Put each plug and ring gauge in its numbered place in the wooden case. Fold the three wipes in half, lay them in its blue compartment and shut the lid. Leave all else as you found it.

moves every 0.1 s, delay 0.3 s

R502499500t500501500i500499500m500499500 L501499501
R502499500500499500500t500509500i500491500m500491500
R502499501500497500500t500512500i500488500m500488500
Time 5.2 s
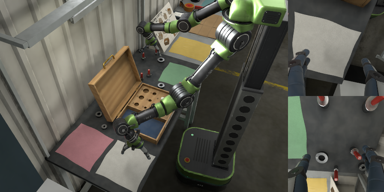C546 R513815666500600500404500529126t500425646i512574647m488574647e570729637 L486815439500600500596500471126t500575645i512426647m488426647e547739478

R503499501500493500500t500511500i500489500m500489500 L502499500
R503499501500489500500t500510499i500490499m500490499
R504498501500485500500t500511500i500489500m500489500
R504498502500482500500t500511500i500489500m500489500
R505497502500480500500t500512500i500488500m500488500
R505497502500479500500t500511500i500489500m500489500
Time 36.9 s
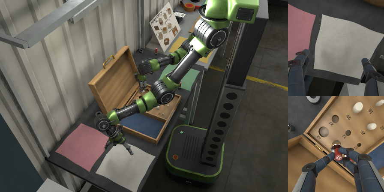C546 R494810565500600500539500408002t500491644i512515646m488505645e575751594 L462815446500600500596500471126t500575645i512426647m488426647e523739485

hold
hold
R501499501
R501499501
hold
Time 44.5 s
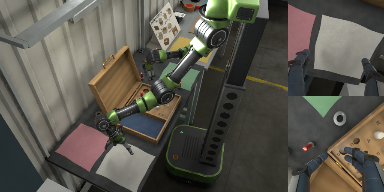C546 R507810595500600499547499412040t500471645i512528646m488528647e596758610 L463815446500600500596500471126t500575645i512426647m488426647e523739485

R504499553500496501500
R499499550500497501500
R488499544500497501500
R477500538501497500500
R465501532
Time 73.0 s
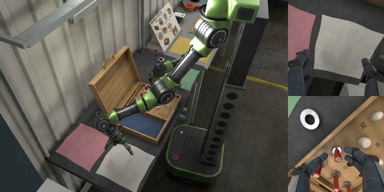C546 R517825574501600495546495411040t500471645i512528646m488529646e598759607 L463815446500600500596500471126t500575645i512426647m488426647e523739485

R502478501
R501477501
R501481501
R501486501
R501491500
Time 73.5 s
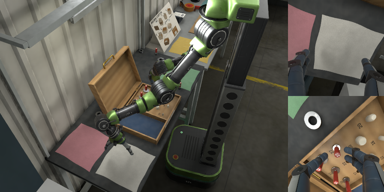C546 R517820574501600495546495411040t500471645i512528646m488528646e598759608 L463815446500600500596500471126t500575645i512426647m488426647e523739485

hold
hold
hold
hold
R503499506
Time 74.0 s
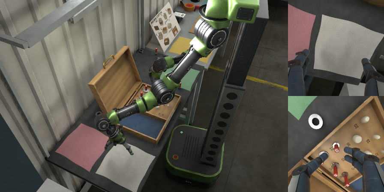C546 R517814574501600495546495411040t500471645i512528646m488528646e598759608 L463815446500600500596500471126t500575645i512426647m488426647e523739485

R504498512501501500500
R506496523502502501500
R507495533502502501500
R508494543503503501500
R509494551503504501500
R508495555503505501500
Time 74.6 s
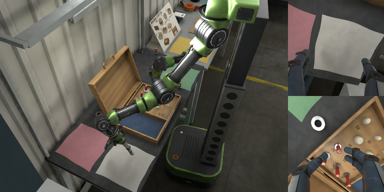C546 R518813579501600497545497411040t500471645i512528646m488528646e601759610 L462815446500600500596500471126t500575645i512426647m488426647e523739485

R506497557502505500500
R505498558501504500500
R504499558501504500500
R504499558501505500500
R505499558501505500500
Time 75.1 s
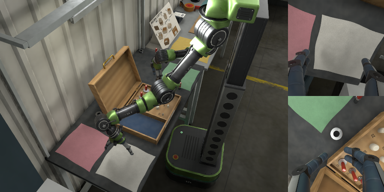C546 R521812598500600499540499408040t500471645i512528646m488528646e608759614 L463815446500600500596500471126t500575645i512426647m488426647e523739485

R505499558501505501500
R504500558501505501500
R504500558501505501500
R504500558501504500500
R504500559501504500500
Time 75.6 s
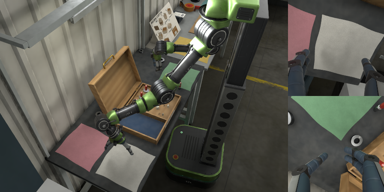C546 R522811625500600499533499406040t500471645i512528646m488528646e614759614 L463815446500600500596500471126t500575645i512426647m488426647e523739485

R503500559501505500500
R503500558501505500500
R504499558501505500500
R504499558501504501500
R504499559501505501500
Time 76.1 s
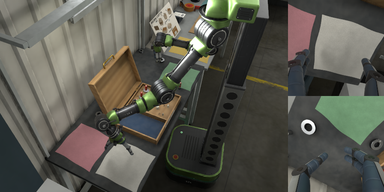C546 R523811647500600499528499404040t500471645i512528646m488528646e613759613 L463815446500600500596500471126t500575645i512426647m488426647e523739485

R504500559501505500500
R504500558500505500500
R504500557501504500500
R504501555501504500500
R503504548501504500500
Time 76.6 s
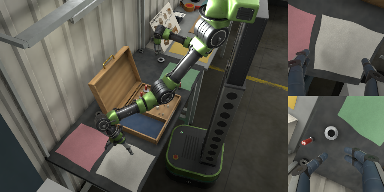C546 R524811674500600500520500402040t500471645i512528646m488528646e603759617 L463815446500600500596500471126t500575645i512426647m488426647e523739485

R503509538
R502513525
R502515514501501500500
R502514506
R501510503
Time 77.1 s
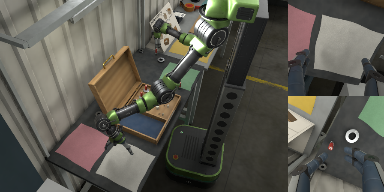C546 R525813693500600499515499401040t500471645i512528646m488528646e597758623 L463815446500600500596500471126t500575645i512426647m488426647e523739485

R501506501
hold
hold
hold
hold
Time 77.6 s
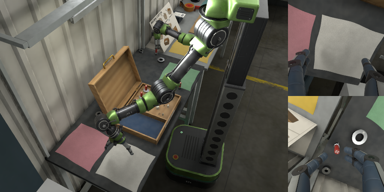C546 R526818697500600500514500401040t500471645i512528646m488528646e595758625 L463815446500600500596500471126t500575645i512426647m488426647e523739485

R501501500
R501504500
R501509500
R501514500499500501500
R501517500
R500517500
